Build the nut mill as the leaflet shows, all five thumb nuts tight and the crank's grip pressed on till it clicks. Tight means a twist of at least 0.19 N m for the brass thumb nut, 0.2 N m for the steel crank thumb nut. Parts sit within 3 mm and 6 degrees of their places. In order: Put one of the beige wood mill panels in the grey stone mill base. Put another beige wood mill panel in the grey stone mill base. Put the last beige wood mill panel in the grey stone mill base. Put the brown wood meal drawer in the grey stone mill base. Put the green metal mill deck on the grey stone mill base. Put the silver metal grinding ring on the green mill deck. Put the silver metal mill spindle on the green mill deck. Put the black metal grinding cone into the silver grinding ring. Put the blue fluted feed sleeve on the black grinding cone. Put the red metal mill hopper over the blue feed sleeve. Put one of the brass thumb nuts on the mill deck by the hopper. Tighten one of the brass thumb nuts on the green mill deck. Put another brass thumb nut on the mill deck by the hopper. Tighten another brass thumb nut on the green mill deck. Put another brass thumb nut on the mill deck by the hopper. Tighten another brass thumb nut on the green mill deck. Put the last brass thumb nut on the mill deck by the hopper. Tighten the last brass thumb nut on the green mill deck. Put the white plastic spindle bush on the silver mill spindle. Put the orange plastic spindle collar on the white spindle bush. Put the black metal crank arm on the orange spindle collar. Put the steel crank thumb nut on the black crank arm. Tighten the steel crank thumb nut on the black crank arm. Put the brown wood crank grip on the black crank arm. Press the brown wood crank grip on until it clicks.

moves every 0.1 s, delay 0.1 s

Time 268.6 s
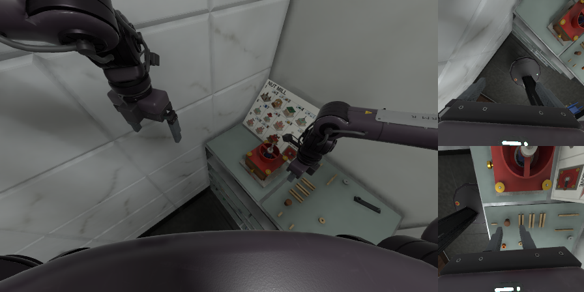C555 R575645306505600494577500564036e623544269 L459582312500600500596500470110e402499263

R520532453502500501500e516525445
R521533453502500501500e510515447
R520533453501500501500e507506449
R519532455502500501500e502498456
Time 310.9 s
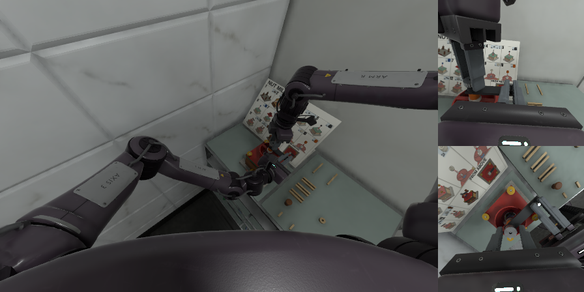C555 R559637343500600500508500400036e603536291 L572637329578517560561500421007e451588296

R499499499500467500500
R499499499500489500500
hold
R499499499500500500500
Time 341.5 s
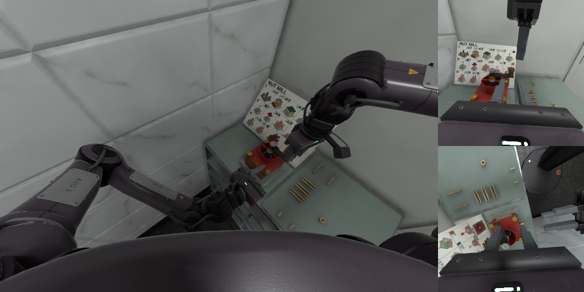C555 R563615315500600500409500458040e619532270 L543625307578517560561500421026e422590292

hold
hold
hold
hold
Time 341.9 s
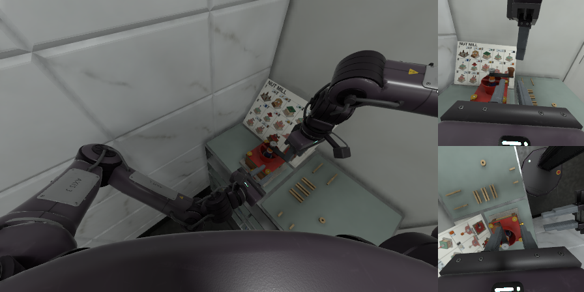C555 R563615315500600500409500458040e620532270 L543625307578517560561500421026e422590292

hold
hold
hold
hold
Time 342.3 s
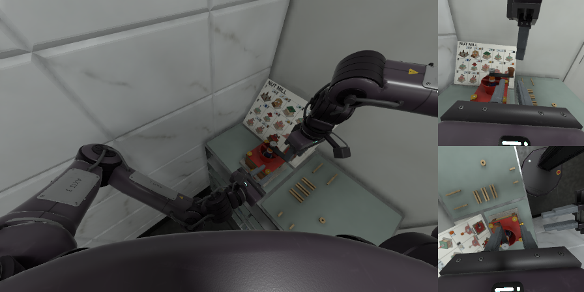C555 R563615315500600500409500458040e620532270 L543625307578517560561500421026e422590292

done
